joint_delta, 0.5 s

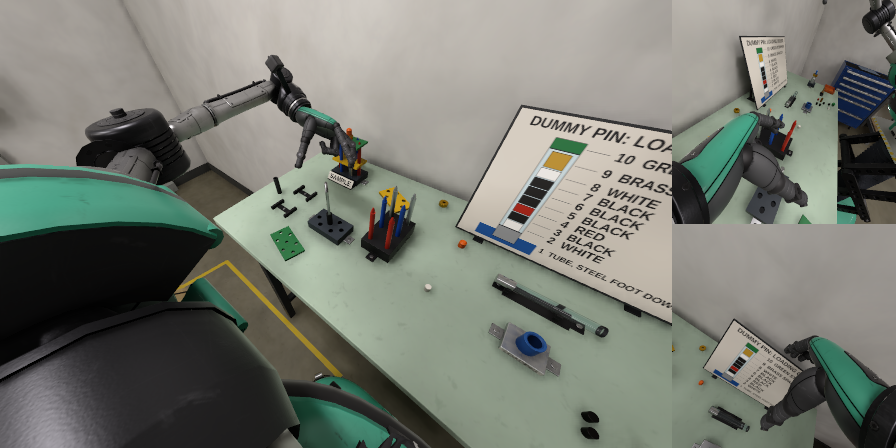R joints 122 25 -78 72 -100 95 -134, 564 -88 1314, 0 0 -100, 100 0 0, 96, tips 15 -12 123, 21 106 124, 4 106 125, -13 107 122, -28 104 102. L joints 82 70 -76 65 144 -100 -33, 425 360 1068, -61 -48 -64, -62 79 0, 96, tips 15 12 123, 24 -106 124, 6 -106 125, -10 -41 66, -21 -39 59. Torso joints 286. Base. Head 39 43. Camera 100 52 1340, 51 45 -73, 62 -78 -5

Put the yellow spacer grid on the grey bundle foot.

L522481509514440559517487t500488501i500512501m500512500r500500500l500500500 B500500500
